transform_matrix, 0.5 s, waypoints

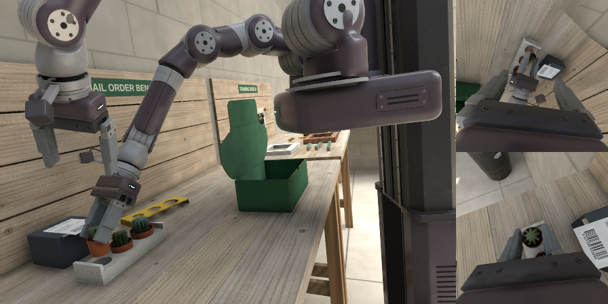R 535 217 87, 28 60 -75, 90 -43 0, 40. L 487 276 245, 27 -35 -90, 96 10 26, 94. Base. Camera 151 720 301, 18 -97 -15, -98 -16 -13
right matrix: 0.325 0.903 0.283 0.535 0.676 -0.430 0.598 0.217 0.662 -0.003 -0.750 0.087; gripper: 0.040
left matrix: 0.000 0.962 0.274 0.487 0.932 0.100 -0.349 0.276 -0.363 0.256 -0.896 0.245; gripper: 0.094
base: 0.000 0.000 0.000

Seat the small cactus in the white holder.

right matrix: 0.323 0.902 0.288 0.536 0.672 -0.433 0.600 0.218 0.666 0.000 -0.746 0.072; gripper: 0.038
left matrix: 0.000 0.962 0.274 0.487 0.932 0.099 -0.348 0.275 -0.362 0.255 -0.896 0.245
base: -0.001 0.000 0.000
